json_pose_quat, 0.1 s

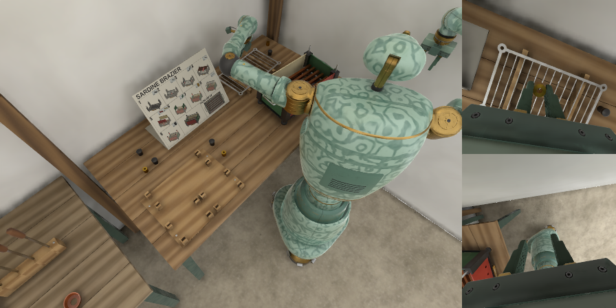R 479 -257 1069, 0 0 -100, -39 -92 0, 44. L 507 587 931, 9 25 -96, 94 -34 0, 21. Base. Camera -658 256 1912, 49 17 -85, 28 -96 -4
{"right": {"position": [0.479, -0.257, 1.069], "rotation": [0.000, -0.979, 0.202, 0.001], "gripper": 0.044}, "left": {"position": [0.507, 0.587, 0.931], "rotation": [0.077, -0.811, -0.569, -0.111], "gripper": 0.021}, "base": [0.000, 0.000, 0.000]}

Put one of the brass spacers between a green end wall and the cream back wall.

{"right": {"rotation": [0.001, -0.979, 0.202, 0.001]}, "left": {"position": [0.523, 0.524, 0.954], "rotation": [0.067, -0.850, -0.511, -0.112], "gripper": 0.000}, "base": [0.000, 0.000, -0.001]}
